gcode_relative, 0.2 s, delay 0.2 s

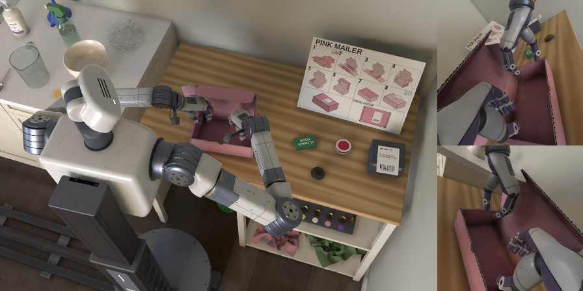R 432 -280 923, 10 8 -99, 76 64 12, 52, tips 15 14 125, 21 80 126, 4 80 125, -13 81 121, -28 82 109. L 455 -136 922, 7 -12 -99, -51 85 -14, 20, tips 15 -30 124, 21 -65 126, 4 -64 126, -12 -66 121, -28 -68 109. Base. Camera -503 -559 2399, 49 19 -85, 26 -96 -7

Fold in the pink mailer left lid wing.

T1 G91 G1 X7.7 Y13.7 Z-15.0 A-1.7 B2.1 C1.9 S51.0
T2 G91 G1 X3.0 Y35.6 Z1.4 A-2.7 B-1.9 C-2.3 S20.4
